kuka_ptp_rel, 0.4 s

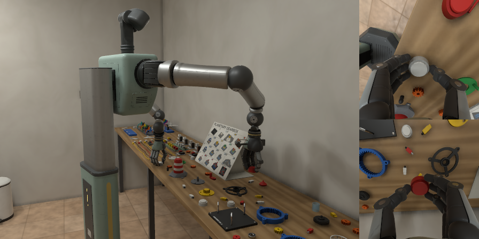R joints 87 64 -110 95 -68 -3 46, 481 -422 158, -1 0 -100, 26 97 0, 37, tips 0 -26 145, 23 19 145, 0 28 147, -23 19 146. L joints 75 50 -124 101 -46 -16 -33, 409 300 20, 0 -1 -100, 98 19 0, 43, tips 0 31 145, 23 -26 147, 0 -30 147, -23 -26 147. Torso joints 844. Base. Camera -599 -1323 602, 58 80 -15, 81 -59 -1

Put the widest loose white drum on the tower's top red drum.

R: PTP_REL {A1 0.01, A2 0.04, A3 0.00, A4 0.07, A5 0.00, A6 -0.03, A7 0.02}
R: GRIP(22.5)
R: SET_thumb({thumb_x 0.0, thumb_y -2.7, thumb_z 1.0})
L: PTP_REL {A1 1.26, A2 1.00, A3 0.33, A4 1.78, A5 -1.43, A6 -0.08, A7 0.65}
L: GRIP(23.8)
L: SET_thumb({thumb_x 0.0, thumb_y -29.4, thumb_z -10.0})
L: SET_index({index_x 0.0, index_y 10.7, index_z -4.1})
L: SET_middle({middle_x 0.0, middle_y 17.9, middle_z -6.0})
L: SET_ring({ring_x 0.0, ring_y 11.9, ring_z -4.1})
